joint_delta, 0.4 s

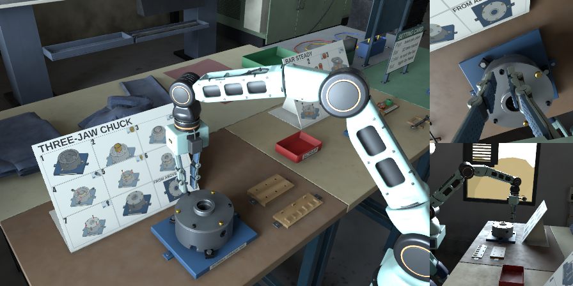R joints 5 37 23 71 -14 75 -142, 601 93 146, -1 1 -100, -35 -94 0, 21. Torso joints 323. Camera 69 690 805, 50 -67 -55, -79 -61 3

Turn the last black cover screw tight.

R515502522506487495401500
